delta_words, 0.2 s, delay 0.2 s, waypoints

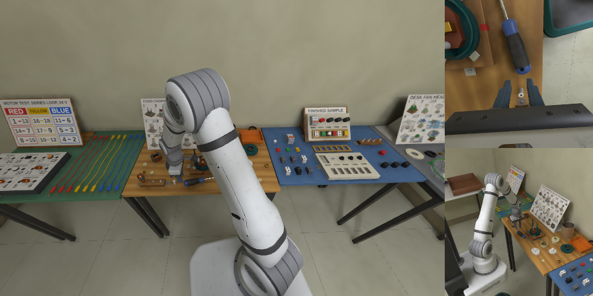R -204 655 452, 0 100 0, 4 0 -100, 28. Base. Camera 710, 0 71 71, 100 0 0

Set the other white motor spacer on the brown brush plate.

R left 35 down 15 near 2 tipaway 0 B500500500
